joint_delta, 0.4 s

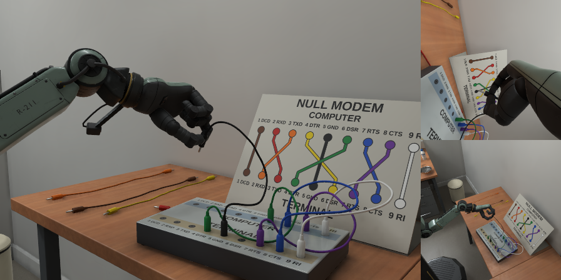R joints 55 3 117 -24 -55 -30, 330 -530 190, -32 -71 -63, 79 -56 23, 0, tips 23 43 128, 25 66 130, 8 54 76, -14 51 67. Torso joints 695. Base. Camera -465 -399 326, 97 -17 -17, -17 -99 0

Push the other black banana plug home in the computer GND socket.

R623484493713620169501t502515492i503485491m500499500r500499501 B500500500
